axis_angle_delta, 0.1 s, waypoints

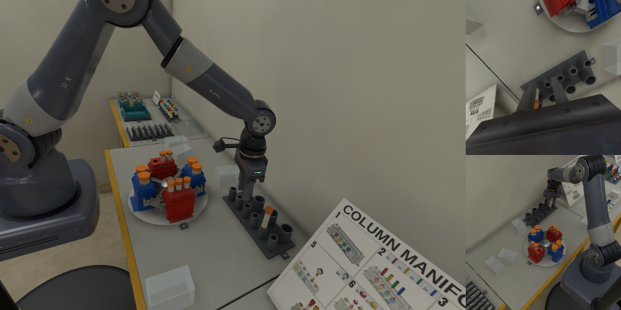R 531 -198 960, 3 0 -100, 25 97 1, 33. Base. Camera 195 -583 1363, 50 70 -50, 85 -50 15

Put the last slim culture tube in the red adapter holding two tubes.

position: 4.2 -4.6 -0.7; rotation: 0.00 0.13 0.99 8.4
base: 0.0 0.1 0.0
